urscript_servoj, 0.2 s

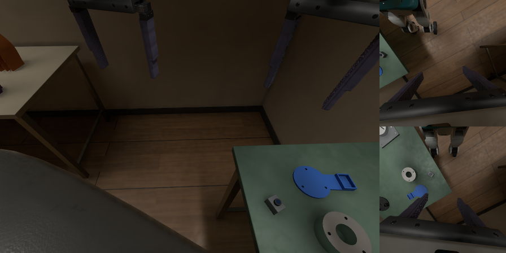R joints 115 13 -86 77 -68 105 -101, 454 -33 325, 1 0 -100, 19 98 0, 94. L joints 131 62 -105 103 -66 107 -130, 401 329 307, 0 0 -100, -15 99 0, 128. Torso joints 395. Base. Camera 140 34 511, 59 29 -76, 44 -90 0
servoj([2.0079, 0.2284, -1.4967, 1.3478, -1.1909, 1.8251, -1.7624]) # right
rq_move(67) # right
servoj([2.2890, 1.0811, -1.8378, 1.7934, -1.1592, 1.8601, -2.2653]) # left
rq_move(0) # left
set_torso([0.395])
set_base([0.000, 0.000, 0.0000])

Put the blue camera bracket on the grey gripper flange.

servoj([1.9615, 0.3565, -1.5589, 1.4612, -1.2198, 1.7504, -1.6493]) # right
rq_move(113) # right
servoj([2.2895, 1.0802, -1.8376, 1.7928, -1.1590, 1.8614, -2.2649]) # left
set_base([0.000, 0.000, 0.0003])
